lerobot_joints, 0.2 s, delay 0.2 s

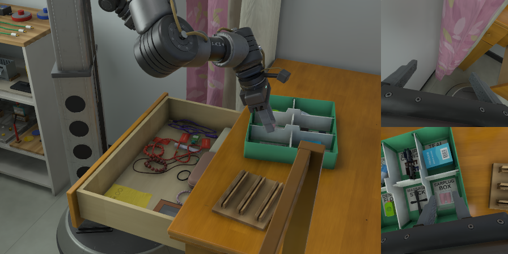R joints 14 45 -48 102 -37 -61 -73, 435 -337 851, 39 -12 -91, -29 -96 0, 34. L joints -58 30 -17 103 23 5 -158, 129 363 839, 77 -4 -64, -6 -100 -2, 110. Torso joints 938. Base. Camera 149 -1378 1526, 6 84 -54, 100 -7 0
{"right_j1.pos": 14.5, "right_j2.pos": 44.9, "right_j3.pos": -48.5, "right_j4.pos": 101.7, "right_j5.pos": -37.5, "right_j6.pos": -60.8, "right_j7.pos": -72.9, "right_grip.pos": 31, "left_j1.pos": -57.7, "left_j2.pos": 29.9, "left_j3.pos": -16.7, "left_j4.pos": 103.4, "left_j5.pos": 23.1, "left_j6.pos": 4.6, "left_j7.pos": -157.8, "left_grip.pos": 100, "t1.pos": 938.1, "forward.pos": 0.0, "left.pos": 0.0, "turn_left.pos": 0.0}

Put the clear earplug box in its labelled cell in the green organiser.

{"right_j1.pos": 14.8, "right_j2.pos": 43.0, "right_j3.pos": -56.4, "right_j4.pos": 93.1, "right_j5.pos": -21.6, "right_j6.pos": -55.9, "right_j7.pos": -82.7, "right_grip.pos": 29, "left_j1.pos": -57.7, "left_j2.pos": 29.9, "left_j3.pos": -16.6, "left_j4.pos": 103.4, "left_j5.pos": 23.0, "left_j6.pos": 4.6, "left_j7.pos": -157.8, "left_grip.pos": 100, "t1.pos": 938.1, "forward.pos": 0.0, "left.pos": 0.0, "turn_left.pos": 0.0}
